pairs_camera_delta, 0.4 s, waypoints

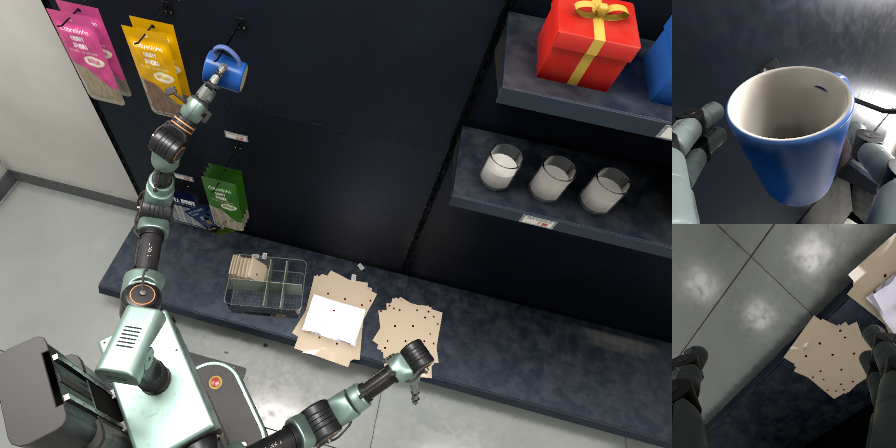R 204 485 1460, -6 54 84, -51 -74 44, 126, tips 0 -75 146, 12 74 147, -12 74 147. L -291 -388 1189, 59 -81 -2, 26 21 -94, 102, tips 0 61 145, 12 -58 147, -12 -58 147. Camera 1989, 6 -54 -84

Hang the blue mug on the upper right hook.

R: position x=+0 y=+0 z=+0 rotation rx=+0.1 ry=+0.0 rz=+0.0 | L: position x=+0 y=+0 z=+0 grip=+24 thumb thumb_x=+0 thumb_y=+14 thumb_z=+0 index index_x=+0 index_y=-16 index_z=-1 middle middle_x=+0 middle_y=-16 middle_z=-1
